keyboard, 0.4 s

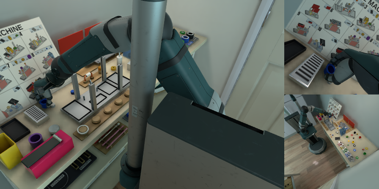R -348 609 605, -9 99 -11, -80 0 60, 24, tips 15 28 124, 24 67 125, 6 67 125. Base. Camera 1471, 4 66 75, 100 -7 0

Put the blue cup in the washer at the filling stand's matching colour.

> d3 r15 w1 x15
